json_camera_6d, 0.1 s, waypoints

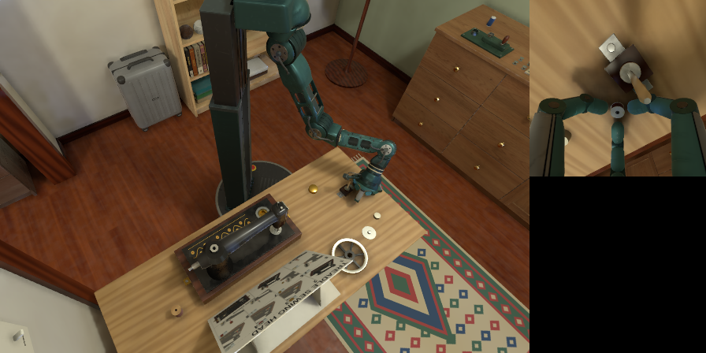R 402 74 1287, -3 55 84, 56 -68 47, 31, tips 0 -24 136, 21 12 136, -21 12 136. Base. Camera 1113, 3 -55 -84
{"arm": {"position": [0.402, 0.074, 1.287], "rotation": [-0.827, -0.484, 0.286, 0.561, -0.683, 0.467], "gripper": 0.031, "thumb": [0.000, -0.024, 0.136], "index": [0.021, 0.012, 0.136], "middle": [-0.021, 0.012, 0.136]}, "base": [0.000, 0.000, 0.000]}

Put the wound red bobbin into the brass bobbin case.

{"arm": {"position": [0.402, 0.074, 1.287], "rotation": [-0.827, -0.482, 0.289, 0.561, -0.683, 0.468], "gripper": 0.029, "thumb": [0.000, -0.022, 0.136], "index": [0.019, 0.011, 0.136], "middle": [-0.019, 0.011, 0.136]}, "base": [0.000, 0.000, 0.000]}
